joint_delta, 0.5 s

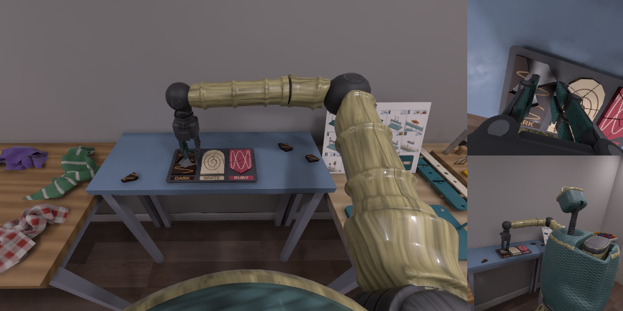R joints 97 32 84 104 -85 -86 87, 712 -19 57, 0 0 -100, -26 -97 0, 32. Torso joints 577. Head -16 44. Camera 130 -23 569, 69 -20 -69, -28 -96 0

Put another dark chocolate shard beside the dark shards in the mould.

R497499495500496506501495
